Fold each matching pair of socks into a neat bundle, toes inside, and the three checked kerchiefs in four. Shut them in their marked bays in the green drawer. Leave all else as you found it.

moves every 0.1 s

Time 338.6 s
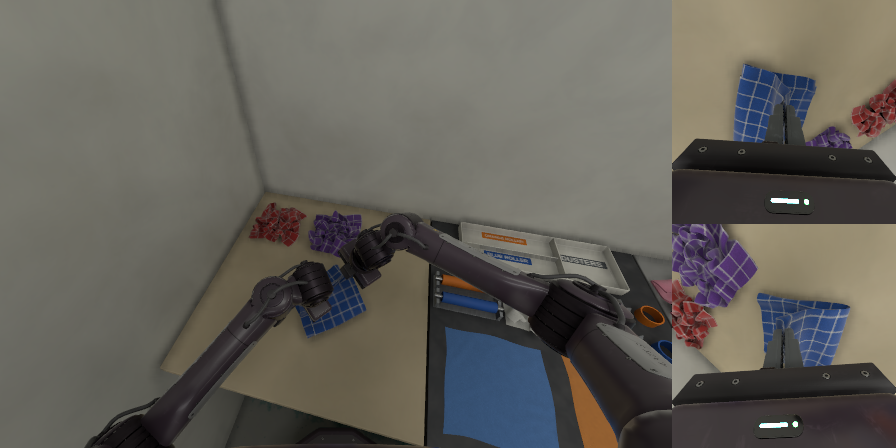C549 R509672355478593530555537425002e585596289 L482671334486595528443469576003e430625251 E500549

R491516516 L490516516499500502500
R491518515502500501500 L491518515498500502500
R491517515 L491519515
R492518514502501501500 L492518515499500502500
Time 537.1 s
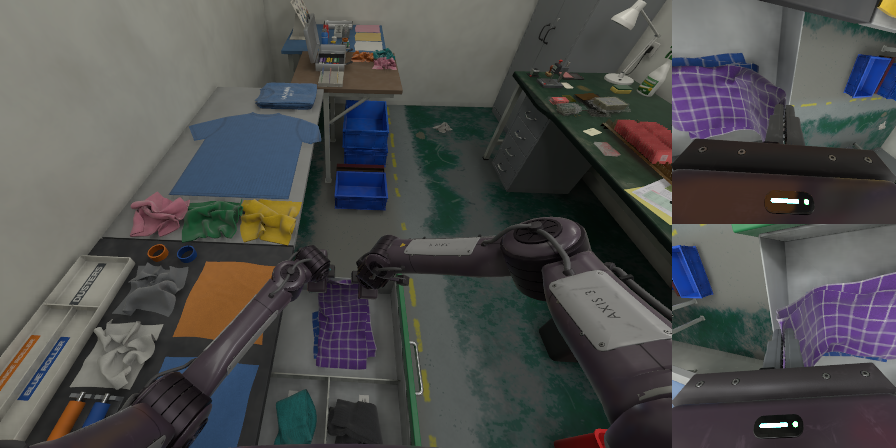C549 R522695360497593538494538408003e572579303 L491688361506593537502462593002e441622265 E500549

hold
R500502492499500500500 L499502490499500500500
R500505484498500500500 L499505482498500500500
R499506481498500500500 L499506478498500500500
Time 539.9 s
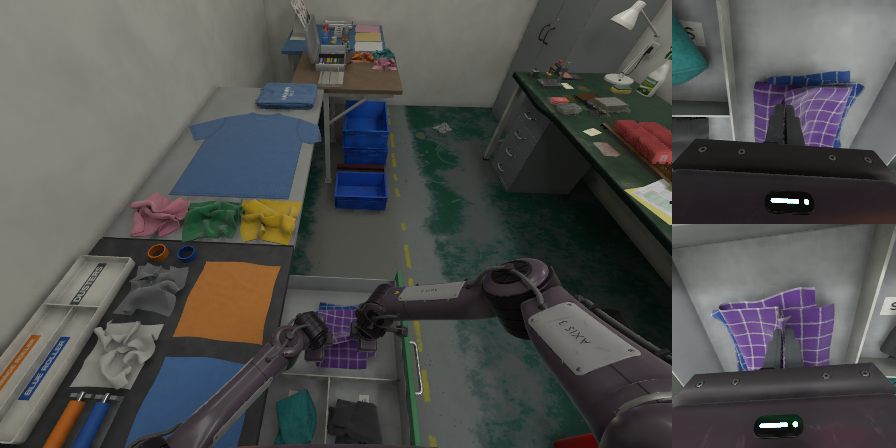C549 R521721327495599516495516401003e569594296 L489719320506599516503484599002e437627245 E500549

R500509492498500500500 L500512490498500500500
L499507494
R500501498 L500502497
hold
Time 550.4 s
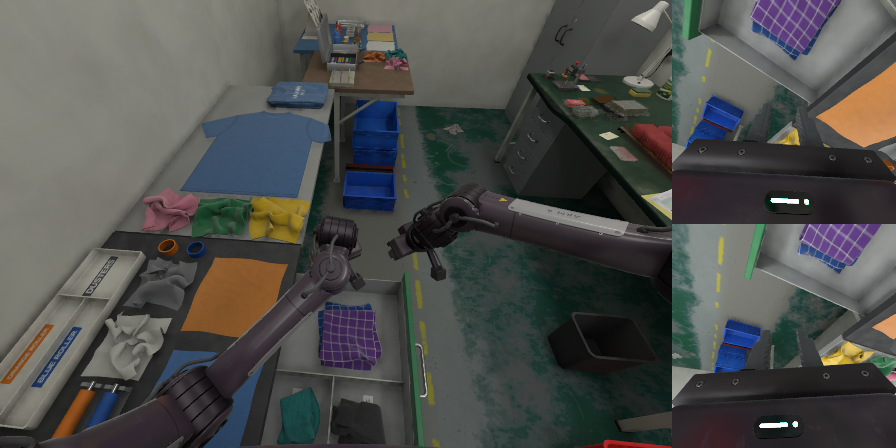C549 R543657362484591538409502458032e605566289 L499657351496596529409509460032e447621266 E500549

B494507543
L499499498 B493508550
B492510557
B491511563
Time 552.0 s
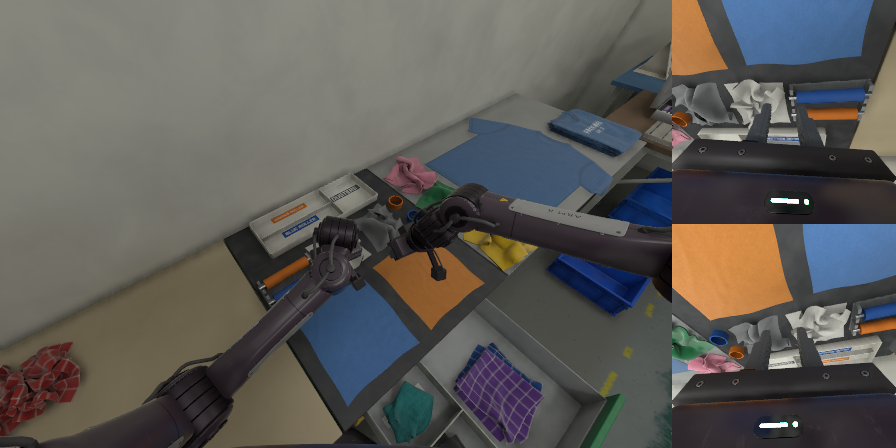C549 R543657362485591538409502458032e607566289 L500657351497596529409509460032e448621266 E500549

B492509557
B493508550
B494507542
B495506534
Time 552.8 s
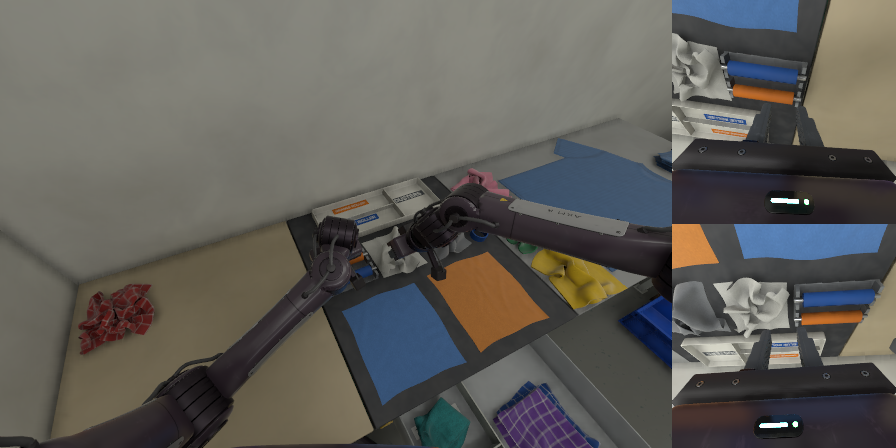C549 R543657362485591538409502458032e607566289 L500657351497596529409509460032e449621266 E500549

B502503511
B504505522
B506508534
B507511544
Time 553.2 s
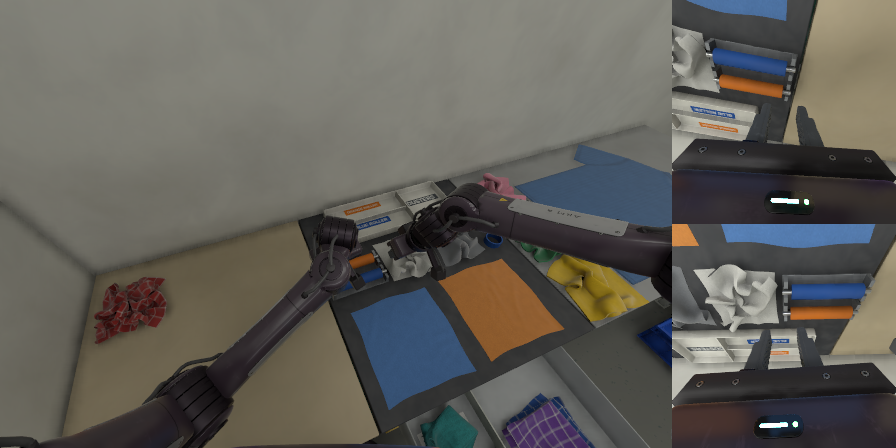C549 R542657362484591538409502458032e605566290 L499657351496596529409509460032e447621267 E500549

B508513552
B509515560
B510517567
B511518572
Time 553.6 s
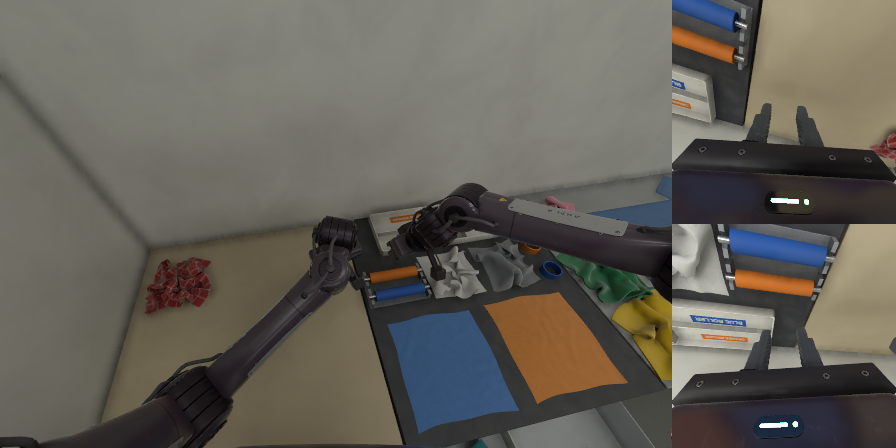C549 R543657362485591538409502458032e606566289 L500657351496596529409509460032e448621266 E500549

B511518575
B511519577
B512520579
B512519578
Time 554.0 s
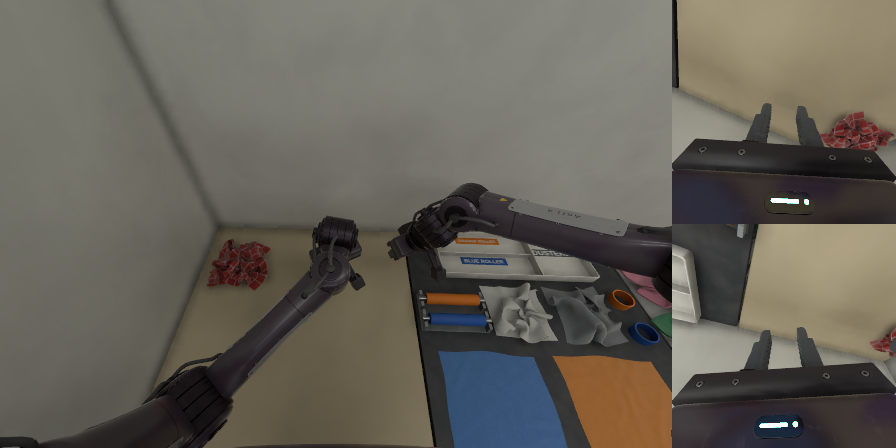C549 R543657362485591538409502458032e606566289 L500657351496596529409509460032e448621266 E500549

B511518575
B510518570
B510517565
B509514558
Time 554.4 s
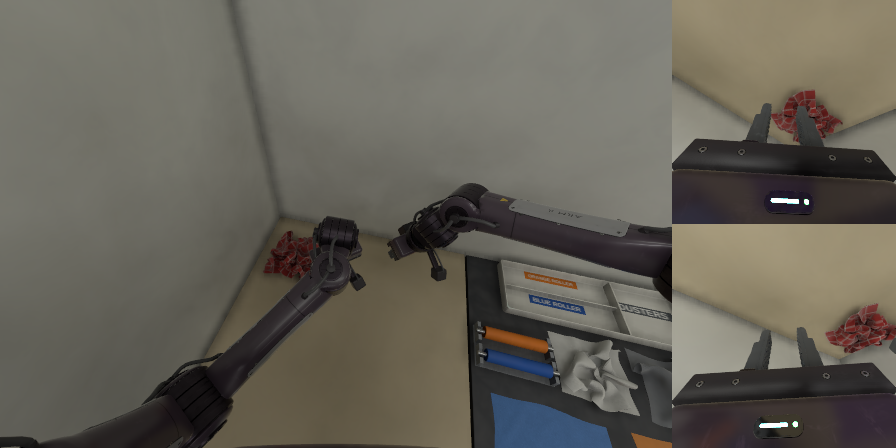C549 R543657362485591538409502458032e607566289 L500657350497596529409509460032e448621266 E500549

B507512550
B506510541
B505508532
B503505521
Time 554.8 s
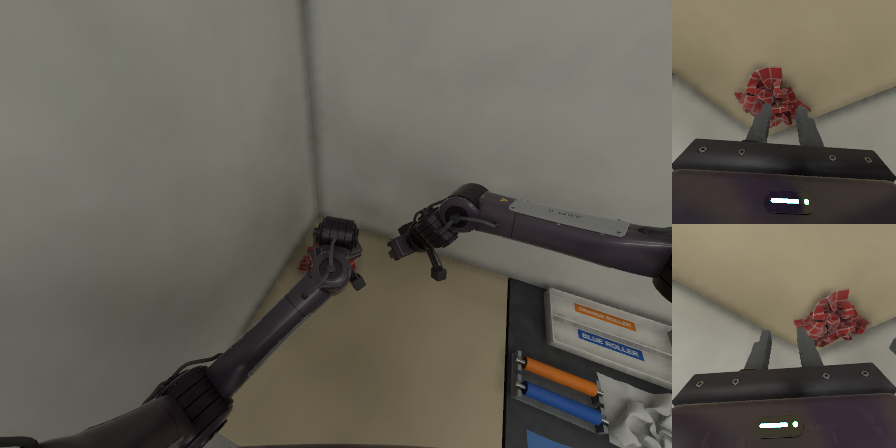C549 R543657362485591538409502458032e607566289 L500657350497596529409509460032e449621266 E500549

B502502510
hold
hold
hold
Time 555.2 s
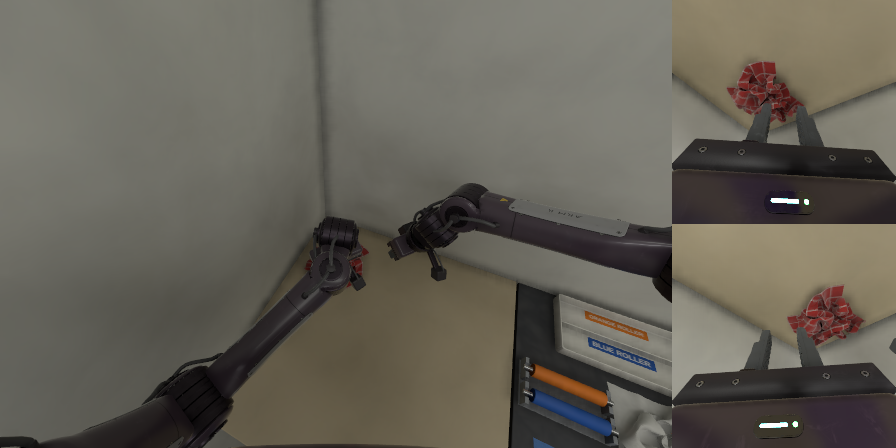C549 R543657362485591538409502458032e606566289 L500657351497596529409509460032e448621266 E500549

hold
hold
hold
hold
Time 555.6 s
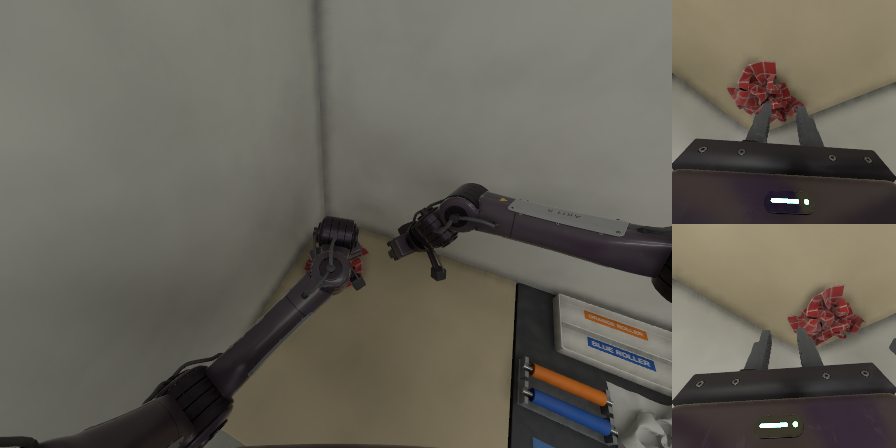C549 R543657362485591538409502458032e607566289 L500657351497596529409509460032e448621266 E500549

hold
hold
R499502499 L499502499
R499508499e498510502 L499508499e503509501
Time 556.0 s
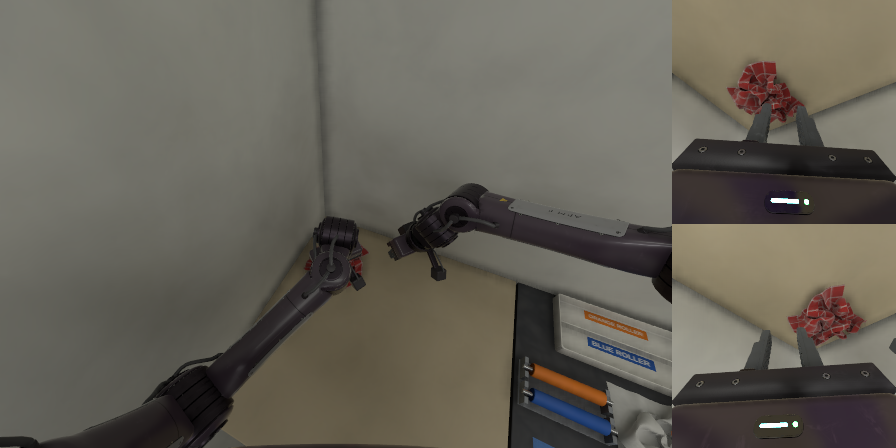C549 R543657362485591538409502458032e606566289 L500657351496596529409509460032e448621266 E500549

R499516499e498519502 L499516499e502518501
R499522499e498523502 L499522499e502522500
R499524499e497524502 L499525499e504521499
R499523498e498523501 L499523499e504520500
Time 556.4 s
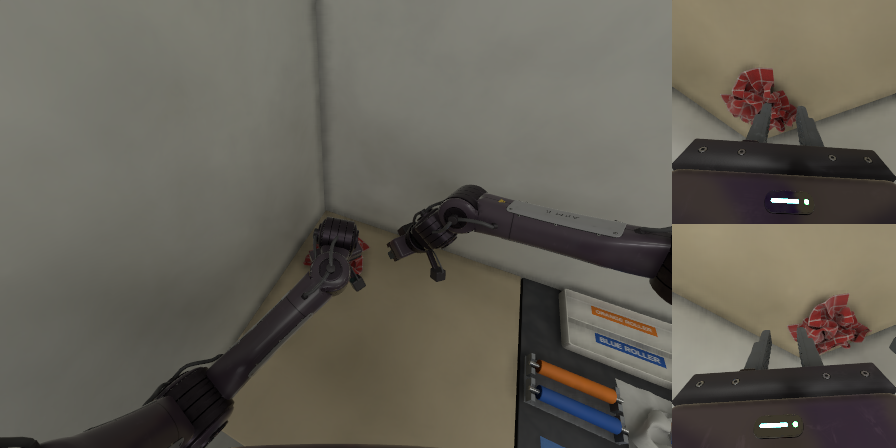C549 R543658362485591538409502458032e606567289 L500658351496596529409509460032e449621266 E500549

R499520499e498521502 L499520499e503520500
R499518499e498520502 L499519499e502520501
R499519499e498521501 L498519499e502520501
R499518499e499521501 L498518499e502519502
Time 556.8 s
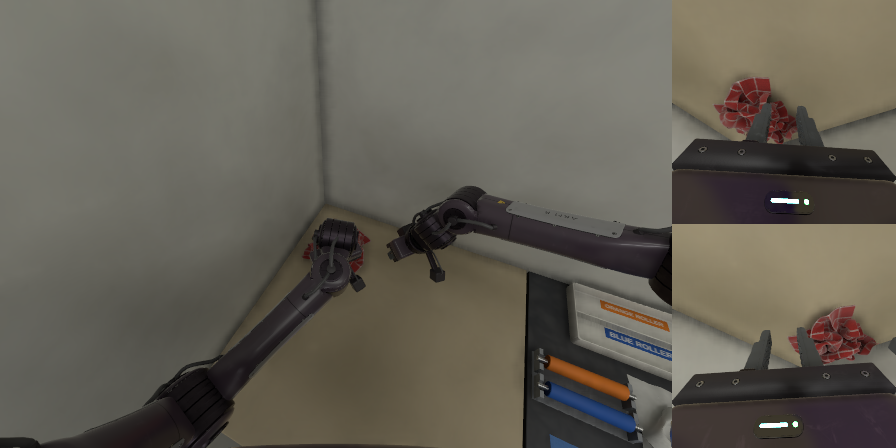C549 R543658362485591538409502458032e606567290 L500659351496596529409509460032e449621266 E500549

R500513499e499518501 L499513499e501519503
R500505499e499510501 L500506499e501511503
R499500499
hold
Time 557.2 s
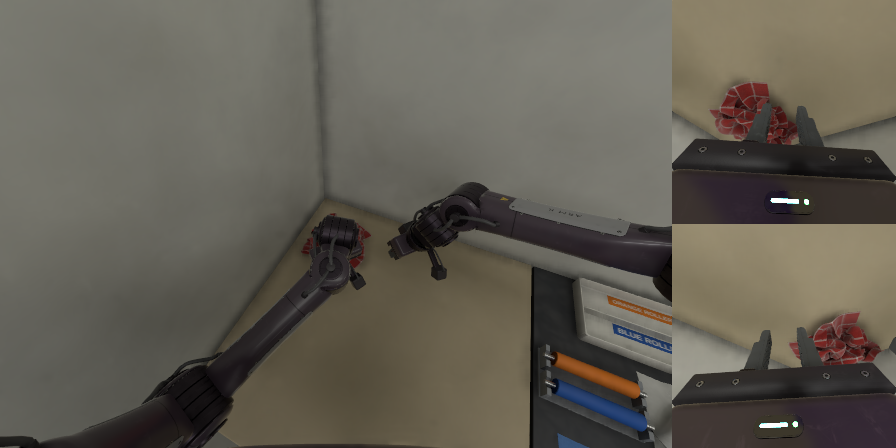C549 R543656362485591538409502458032e606566289 L500657351496596529409509460032e448621267 E500549

hold
hold
hold
hold
hold
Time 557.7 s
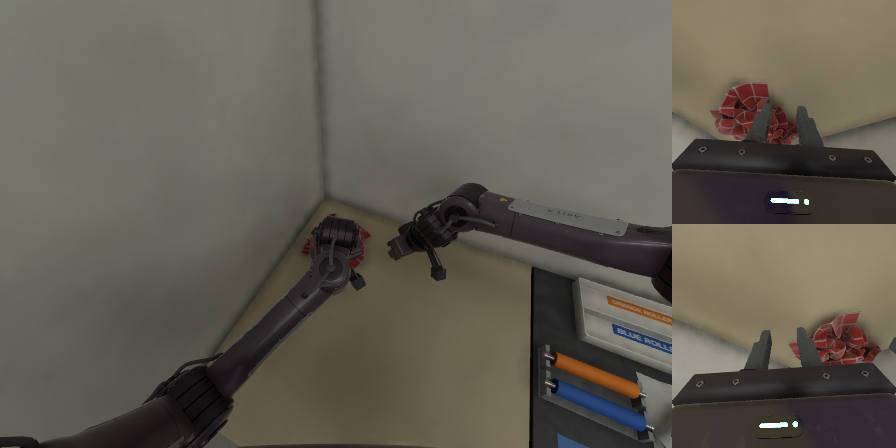C549 R543657362485591538409502458032e606566289 L500657351496596529409509460032e448621266 E500549

Le499502497
hold
hold
L503504503499499501500
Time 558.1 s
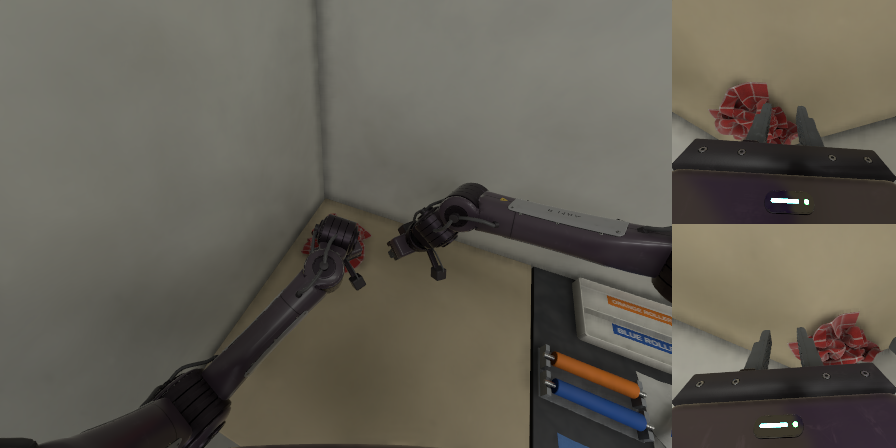C549 R543657362485591538409502458032e607566290 L500657351496596529409508460032e448621266 E500549

L508509507497498502500e512495509
L510510509497497502500e514493512
L509511509497497502500
L509510509497498502500
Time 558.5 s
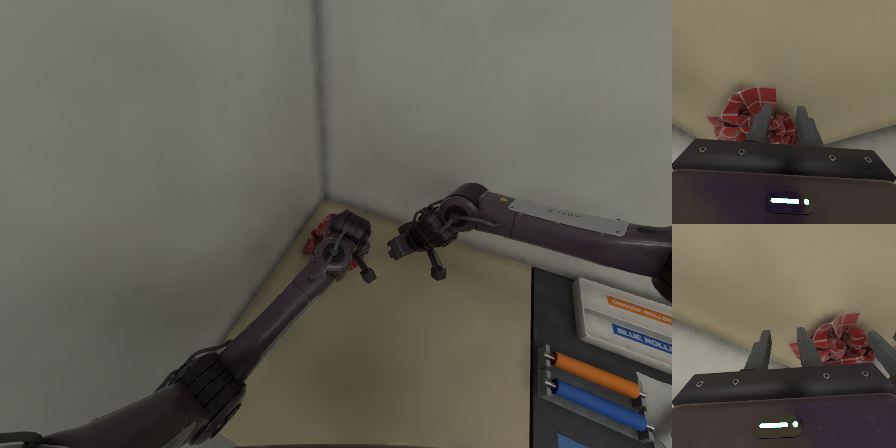C549 R543657362485591538409502458032e606566289 L505662355491597524410503456032e453619270 E500549

L509510508497498501500
L509510508497497501500
L508510508497497502500
L504510506
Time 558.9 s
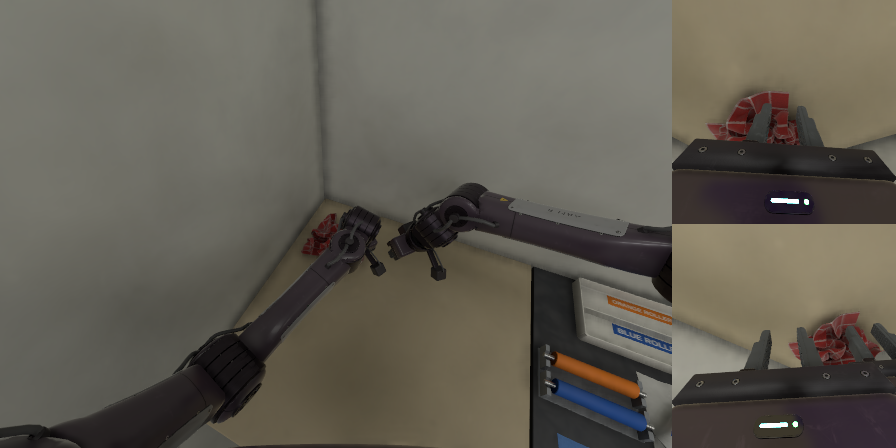C549 R543657362485591538409502458032e606566289 L509667359488597519412498452032e460614276 E500549

L499511504
L496512503
L497511502
L498510501
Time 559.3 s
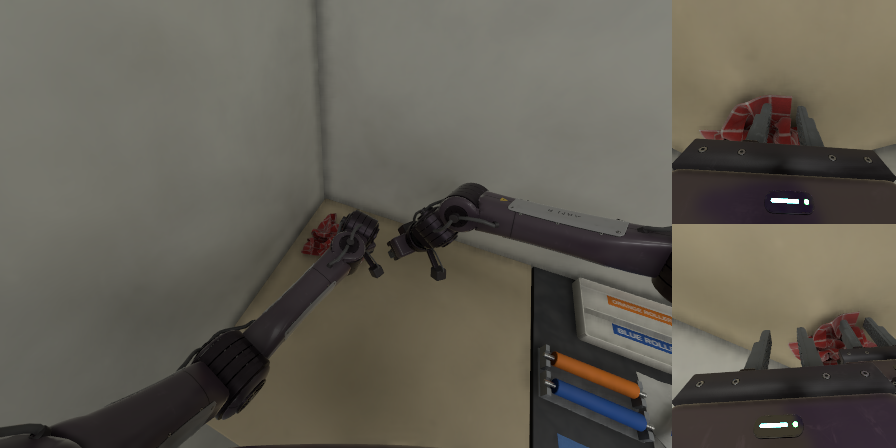C549 R543657362485591538409502458032e606566289 L508673361488597519412498452032e462613277 E500549

L499509500e500497504
L499506499
hold
hold
hold
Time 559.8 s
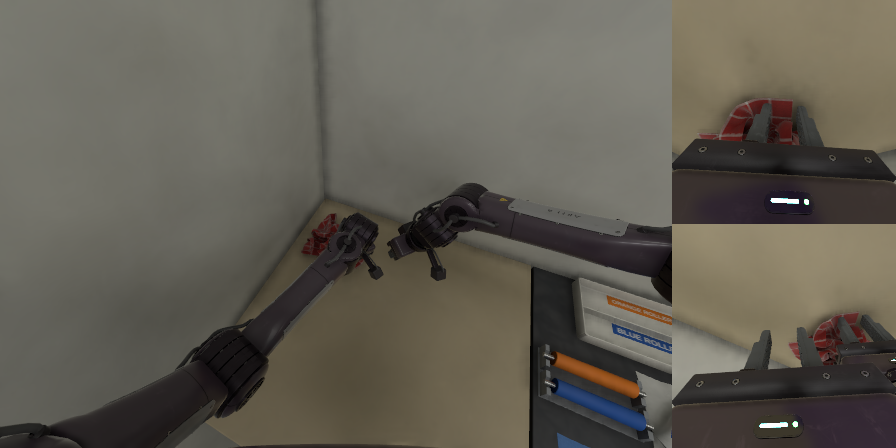C549 R543657362485591538409502458032e606566290 L508674361488597519412499452032e461613278 E500549

L498502499500500501497
hold
hold
hold
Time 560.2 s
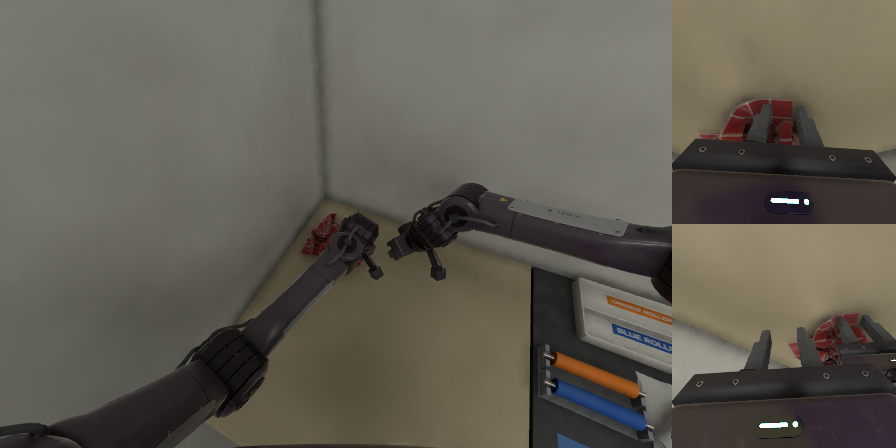C549 R543657362485591538409502458032e606566290 L508674362488597520412499453029e461613278 E500549

hold
L497502498499500500497
hold
L498502498500500501497
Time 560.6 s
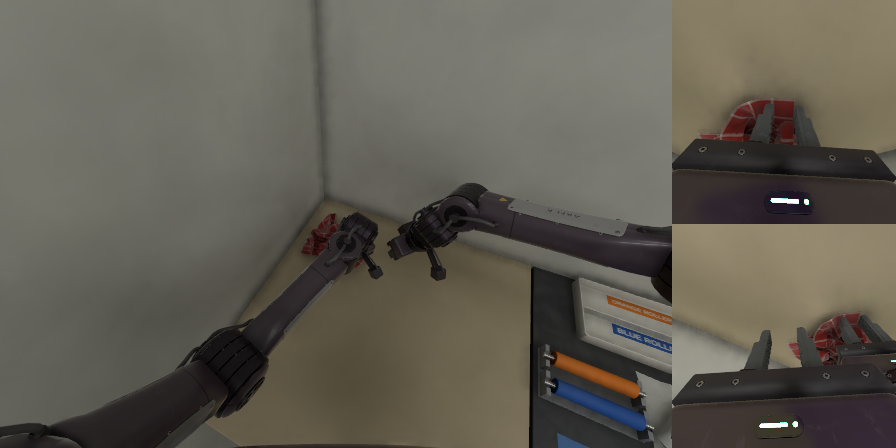C549 R543657362485591538409502458032e606566290 L508674361489597519412499453023e461613277 E500549

L498502498500500501500
L497502498500500500497
hold
L497502498499500501497
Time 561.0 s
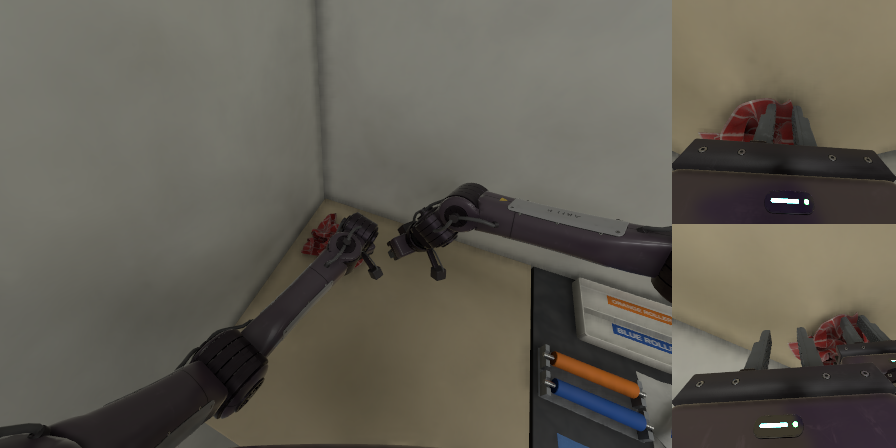C549 R543657362485591538409502458032e606566290 L508674362489597520412499453018e461613277 E500549

hold
L498502498500500501497
hold
L497502497499500500497
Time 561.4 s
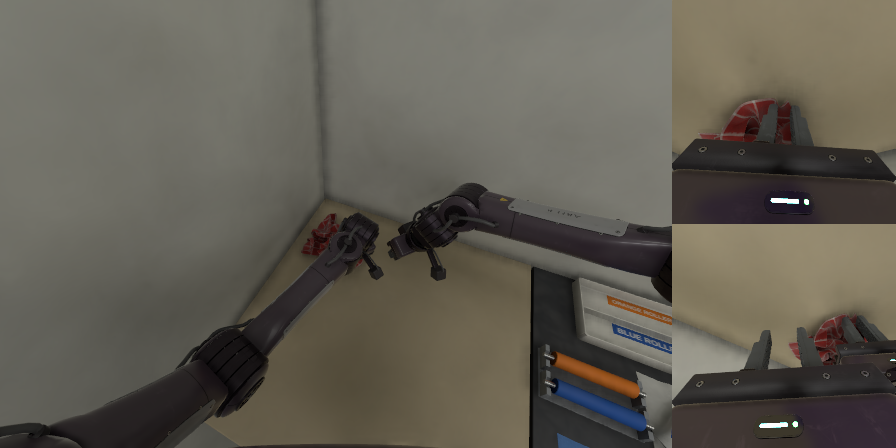C549 R543657362485591538409502458032e606566290 L508674362488597520412499453014e461613278 E500549

hold
L498502498500500500497
hold
L498502498500500501497
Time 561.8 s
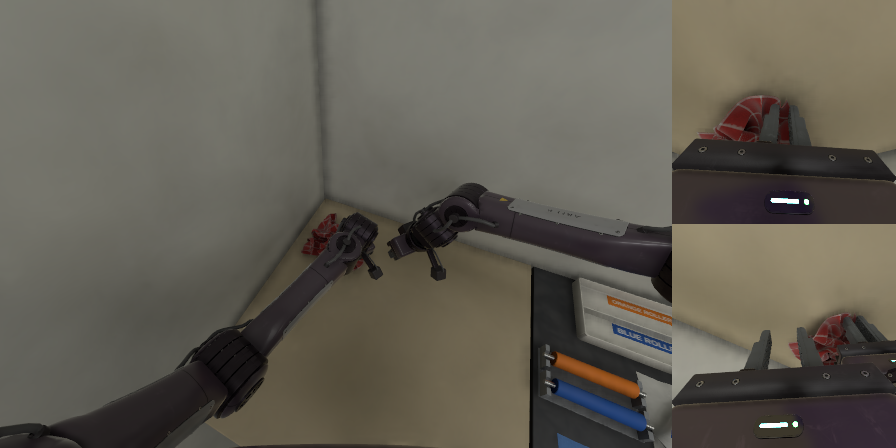C549 R543657362485591538409502458032e606566290 L508674362488597520412499453010e461613277 E500549

hold
hold
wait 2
L499502498499500500497
L499501498
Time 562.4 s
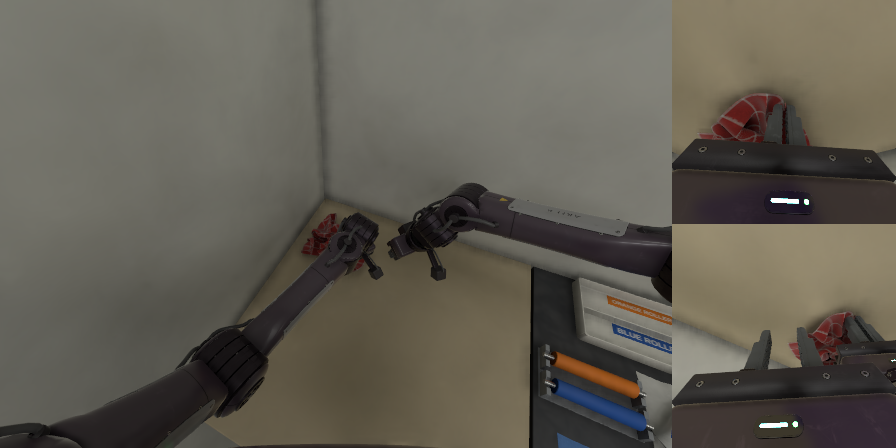C549 R543657362485591538409502458032e606566290 L508674362488597519412499453004e461613278 E500549

L498501498500500500497
hold
hold
R495501507501496500500 L498497497
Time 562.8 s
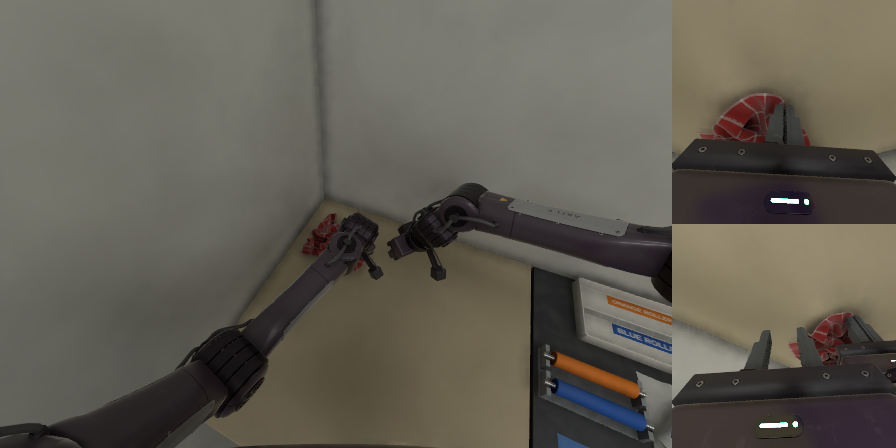C549 R543657362485591538409502458032e606566290 L508674361488597520412499453002e461613277 E500549

R491502516501493500500 L497493496
R489503519501491500500 L498491497500500500504
R488502519501492501500 L497490496
R486505521500495501500 L494490492
